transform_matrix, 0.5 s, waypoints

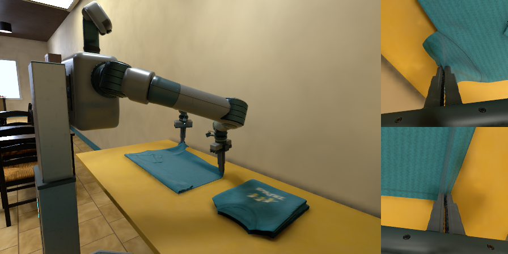R 655 -245 846, 12 0 -99, 99 0 12, 4. L 730 220 898, 10 16 -98, -91 41 -3, 4. Base. Camera -206 -978 1293, 63 75 -18, 77 -64 3
right matrix: -0.004 0.992 0.124 0.655 1.000 0.004 0.002 -0.245 0.002 0.124 -0.992 0.846; gripper: 0.004
left matrix: -0.395 -0.913 0.100 0.730 -0.899 0.406 0.162 0.220 -0.189 -0.026 -0.982 0.898; gripper: 0.004
base: 0.000 0.000 0.000

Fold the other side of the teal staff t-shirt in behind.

right matrix: -0.004 0.975 0.222 0.628 1.000 0.004 0.000 -0.246 -0.001 0.222 -0.975 0.862; gripper: 0.000
left matrix: -0.155 -0.975 0.162 0.664 -0.927 0.200 0.318 0.218 -0.342 -0.101 -0.934 0.938; gripper: 0.000
